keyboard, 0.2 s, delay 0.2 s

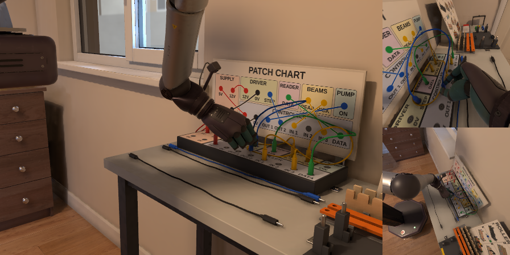R 151 259 877, 55 73 40, 59 0 -80, 0, tips 15 36 125, 16 58 126, 7 44 67, -10 42 59, -22 41 53. Base. Camera 332, 0 25 97, 100 -1 0

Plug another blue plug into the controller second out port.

> f1 w1 x1
